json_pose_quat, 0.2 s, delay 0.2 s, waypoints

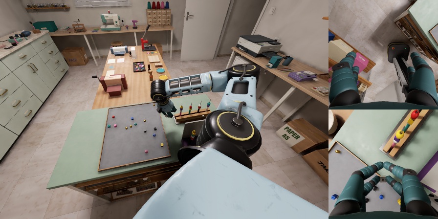R 348 -457 119, -1 -37 -93, -100 6 -1, 0, tips 19 -6 130, 19 7 130, -19 12 131, -19 -14 131. L 402 319 359, 0 0 -100, 0 -100 0, 112, tips 19 66 131, 19 -66 131, -19 -66 131, -19 66 131. Base. Head -54 46. Camera 100 -66 621, 40 -57 -72, -81 -58 0
{"right": {"position": [0.348, -0.457, 0.119], "rotation": [0.134, 0.673, -0.716, 0.133], "gripper": 0.000, "thumb": [0.019, -0.006, 0.130], "index": [0.019, 0.007, 0.130], "middle": [-0.019, 0.012, 0.131], "ring": [-0.019, -0.014, 0.131]}, "left": {"position": [0.402, 0.319, 0.359], "rotation": [0.000, 1.000, 0.000, -0.002], "gripper": 0.112, "thumb": [0.019, 0.066, 0.131], "index": [0.019, -0.066, 0.131], "middle": [-0.019, -0.066, 0.131], "ring": [-0.019, 0.066, 0.131]}, "base": [0.000, 0.000, 0.000], "head": [-0.949, 0.801]}

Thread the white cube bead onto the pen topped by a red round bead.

{"right": {"position": [0.287, -0.526, 0.179], "rotation": [0.095, 0.847, -0.497, 0.164], "thumb": [0.019, -0.004, 0.129], "index": [0.019, 0.003, 0.128], "middle": [-0.019, 0.007, 0.129], "ring": [-0.019, -0.009, 0.129]}, "left": {"position": [0.403, 0.319, 0.359], "rotation": [0.000, 1.000, 0.000, -0.001]}, "base": [0.000, 0.000, 0.001]}
